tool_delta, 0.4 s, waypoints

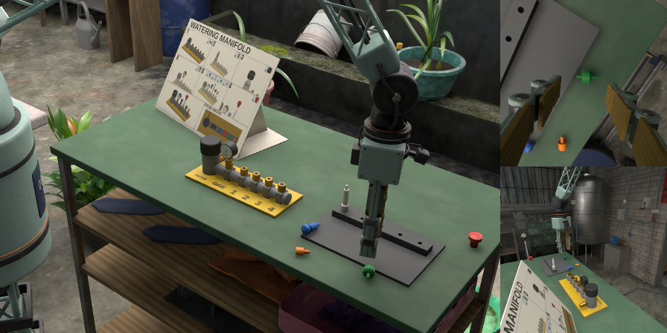R 260 876 1166, -3 100 -4, -29 -5 -95, 68. Base. Camera 976, 0 52 86, 100 -1 0

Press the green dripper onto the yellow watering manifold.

R514510516505502491500 B500500500
